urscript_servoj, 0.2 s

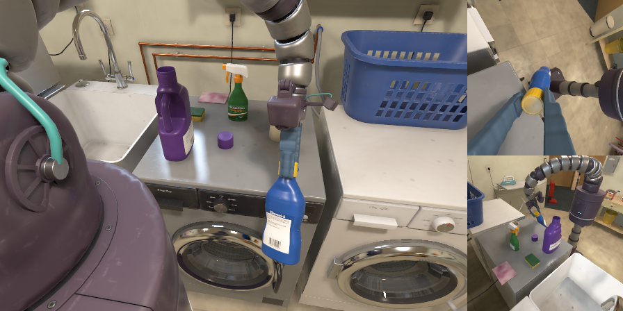R joints -10 27 24 9 -27 28 -103, 428 -275 950, -51 -3 -86, -83 27 48, 48. Torso joints 386. Camera -54 -215 1397, 76 12 -64, 16 -99 -1
servoj([-0.1662, 0.4685, 0.4259, 0.1624, -0.4665, 0.4920, -1.8031])
rq_move(149)
set_torso([0.386])

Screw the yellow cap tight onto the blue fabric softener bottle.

servoj([-0.1202, 0.4314, 0.4347, 0.1991, -0.5304, 0.4645, -1.8725])
rq_move(170)
